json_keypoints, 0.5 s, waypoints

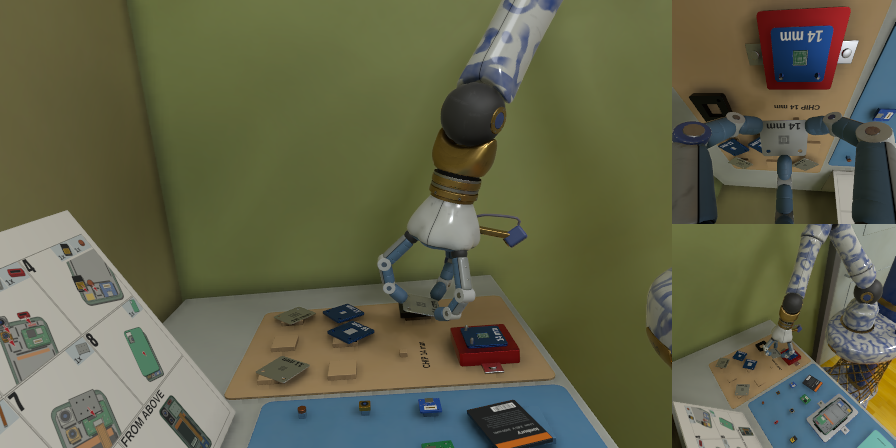R 475 -48 868, 29 -3 -96, 39 92 8, 51, tips 0 -34 136, 29 17 136, -28 17 136. Camera 442 579 1126, 22 -95 -21, -97 -20 -11
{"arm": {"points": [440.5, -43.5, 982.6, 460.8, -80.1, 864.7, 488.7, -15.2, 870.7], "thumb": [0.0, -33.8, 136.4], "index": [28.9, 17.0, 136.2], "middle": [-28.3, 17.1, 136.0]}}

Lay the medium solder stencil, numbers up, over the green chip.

{"arm": {"points": [401.5, -41.5, 963.0, 390.2, -67.4, 843.1, 411.9, -16.3, 842.9], "thumb": [0.0, -29.5, 134.8], "index": [23.8, 13.8, 133.8], "middle": [-23.2, 13.8, 133.5]}}
